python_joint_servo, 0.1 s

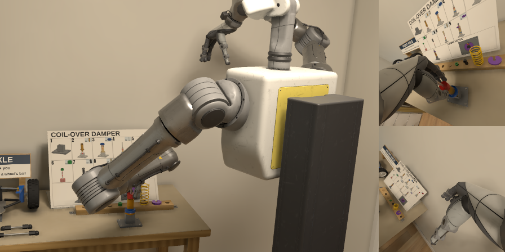R joints 94 74 -47 110 -94 98 -122, 525 -204 583, 0 0 -100, 100 0 0, 104, tips 9 -10 133, 25 112 135, 7 113 135, -11 113 131. L joints 33 35 -62 120 8 -97 86, 551 127 116, 0 0 -100, -97 -24 0, 22, tips 15 -31 134, 26 -69 136, 7 -70 135, -11 -43 71. Torso joints 831. Base. Camera -839 1092 734, 74 -64 -21, -65 -76 6
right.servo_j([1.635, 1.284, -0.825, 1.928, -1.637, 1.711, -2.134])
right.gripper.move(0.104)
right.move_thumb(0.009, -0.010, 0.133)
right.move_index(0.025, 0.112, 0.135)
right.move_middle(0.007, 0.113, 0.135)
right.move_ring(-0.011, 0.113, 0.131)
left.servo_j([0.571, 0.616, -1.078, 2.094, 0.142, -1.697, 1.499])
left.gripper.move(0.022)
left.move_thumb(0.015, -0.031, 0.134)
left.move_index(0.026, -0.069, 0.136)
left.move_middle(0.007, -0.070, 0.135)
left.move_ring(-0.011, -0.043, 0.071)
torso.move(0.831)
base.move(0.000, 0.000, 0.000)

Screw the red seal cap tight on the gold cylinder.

right.servo_j([1.635, 1.283, -0.825, 1.929, -1.637, 1.711, -2.133])
left.servo_j([0.577, 0.694, -1.096, 2.122, 0.185, -1.535, 1.374])
left.gripper.move(0.005)
left.move_thumb(0.016, -0.049, 0.129)
left.move_index(0.025, -0.060, 0.133)
left.move_middle(0.006, -0.063, 0.132)
left.move_ring(-0.011, -0.043, 0.069)
